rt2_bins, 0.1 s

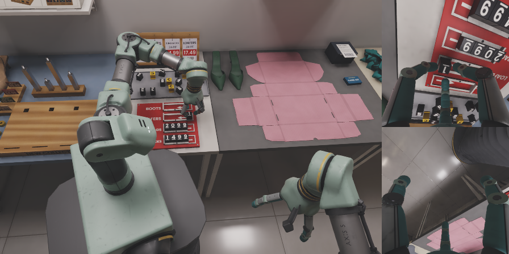R 412 -185 255, 0 0 -100, 0 100 0, 142, tips 0 -82 147, 71 41 147, -71 41 147. L 365 363 60, -8 2 -100, -87 -49 6, 35, tips 0 25 146, 23 -13 147, -22 -13 146. Base. Camera 76 -241 915, 25 50 -83, 92 -39 4

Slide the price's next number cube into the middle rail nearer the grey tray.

0 128 128 128 128 128 128 0 128 128 128 128 128 128 128 128 128 128 128 123 129 129 133 192 128 128 128 128 128 128 128 128 128 128 128 128
